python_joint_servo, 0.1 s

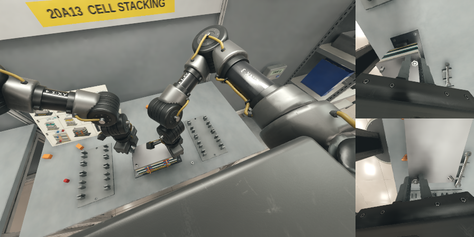R joints 93 4 -119 127 -64 -14 108, 340 -83 1020, 0 0 -100, 98 18 0, 20. L joints 98 7 -124 112 -56 -5 -109, 427 88 1021, 1 -1 -100, 86 -50 1, 20. Torso joints 918. Base. Camera 119 -26 1604, 55 -21 -81, -35 -94 0
right.servo_j([1.627, 0.077, -2.084, 2.208, -1.113, -0.248, 1.882])
right.gripper.move(0.020)
left.servo_j([1.703, 0.128, -2.162, 1.953, -0.981, -0.089, -1.907])
left.gripper.move(0.020)
torso.move(0.918)
base.move(0.000, 0.000, 0.000)

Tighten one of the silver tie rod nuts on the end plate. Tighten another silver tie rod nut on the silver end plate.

right.servo_j([1.642, 0.075, -2.086, 2.214, -1.107, -0.236, 1.373])
left.servo_j([1.679, 0.147, -2.107, 1.951, -1.040, -0.087, -1.397])
torso.move(0.915)
